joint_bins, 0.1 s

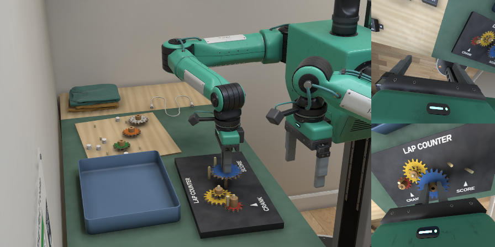R joints 89 8 -91 103 -91 89 -72, 456 90 892, 1 0 -100, -21 -98 0, 21. L joints 116 81 -92 121 106 -108 42, 419 426 1058, 0 0 -100, 0 -100 0, 110. Torso joints 552. Base. Camera 982 1292 1630, -29 -86 -42, -95 33 -1

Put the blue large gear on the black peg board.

127 128 127 128 127 127 128 0 128 128 128 128 128 128 128 255 128 128 128 128
